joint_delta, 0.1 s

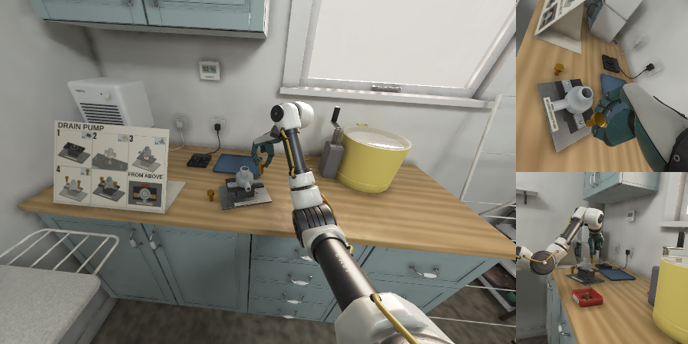R joints 64 30 83 44 -108 -19, 603 -390 160, 0 0 -100, 91 41 0, 20, tips 15 29 124, 24 64 126, 6 64 125, -10 43 56, -22 42 51. Torso joints 267. Base. Head -32 28. Camera 122 -52 504, 69 -46 -55, -53 -85 5

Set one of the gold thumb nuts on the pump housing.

R490494499509505482485t502515496i499491498m500494498r500500500l501499500 B500500500
